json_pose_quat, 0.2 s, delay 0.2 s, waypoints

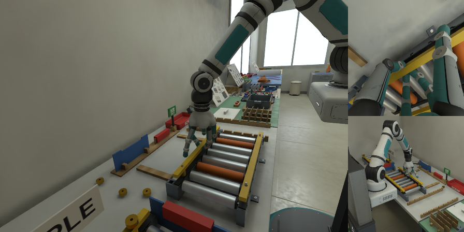R 529 295 86, 2 -2 -100, -100 1 -2, 13, tips 0 -15 147, 98 -32 142, 8 12 146, -8 12 146, -89 -29 145. Base. Camera 294 873 421, 50 -81 -31, -86 -50 -8
{"arm": {"position": [0.529, 0.295, 0.086], "rotation": [0.000, 0.702, -0.712, 0.014], "gripper": 0.013, "thumb": [0.000, -0.015, 0.147], "index": [0.098, -0.032, 0.142], "middle": [0.008, 0.012, 0.146], "ring": [-0.008, 0.012, 0.146], "little": [-0.089, -0.029, 0.145]}, "base": [0.000, 0.000, 0.000]}

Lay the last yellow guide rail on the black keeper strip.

{"arm": {"position": [0.530, 0.295, 0.085], "gripper": 0.000, "thumb": [0.000, -0.011, 0.145], "index": [0.099, -0.032, 0.141], "middle": [0.009, 0.009, 0.145], "ring": [-0.009, 0.009, 0.145], "little": [-0.090, -0.029, 0.145]}}
